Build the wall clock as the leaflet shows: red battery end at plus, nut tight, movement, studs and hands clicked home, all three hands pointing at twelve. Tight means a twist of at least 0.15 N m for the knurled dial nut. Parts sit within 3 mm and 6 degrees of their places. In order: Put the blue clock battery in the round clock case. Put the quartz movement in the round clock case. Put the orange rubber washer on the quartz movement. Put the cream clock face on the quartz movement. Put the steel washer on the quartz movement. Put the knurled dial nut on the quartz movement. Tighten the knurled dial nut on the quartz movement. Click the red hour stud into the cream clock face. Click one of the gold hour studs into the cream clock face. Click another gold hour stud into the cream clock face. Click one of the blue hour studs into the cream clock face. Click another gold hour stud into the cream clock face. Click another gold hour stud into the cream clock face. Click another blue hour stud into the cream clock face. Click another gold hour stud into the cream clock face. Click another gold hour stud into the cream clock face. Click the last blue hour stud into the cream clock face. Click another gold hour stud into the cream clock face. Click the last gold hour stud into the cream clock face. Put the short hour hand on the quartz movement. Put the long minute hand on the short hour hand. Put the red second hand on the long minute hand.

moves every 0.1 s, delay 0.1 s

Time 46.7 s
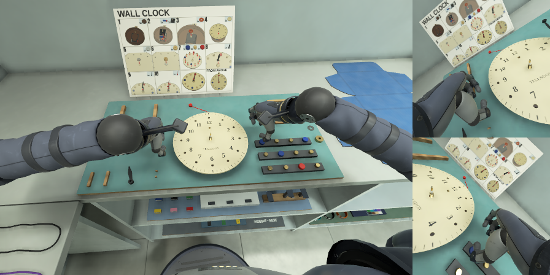C554 R541618342494600498464500593025t520518608i517574608m506543575r491540566l478539560e623583278 L468615325511599501513500401010t521471607i518435608m507456574r490459566l479461560e385576280

R556500511502472499500t499501500 L462468498500524505500
R556501511502472499500 L467472499501521505500t499500500
R556502512502472499500 L472477499501518504500
R552502511502473499500 L482486500501512502500
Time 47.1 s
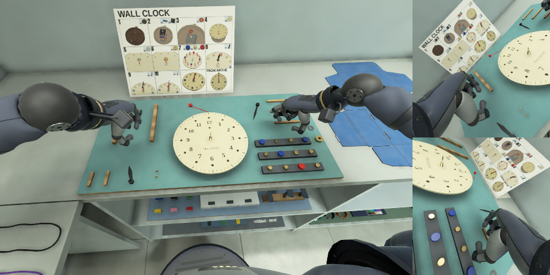C553 R568618348498600498427500568022t517521606i517573608m506543575r491540566l478539560e632569268 L450599324502600500475500403011t518471607i518435608m507456574r490459566l479461560e371563264

R545503509501476499500 L492494500500505501500
R534507506501481500500
R524511504501487500500
R513509502500493499500
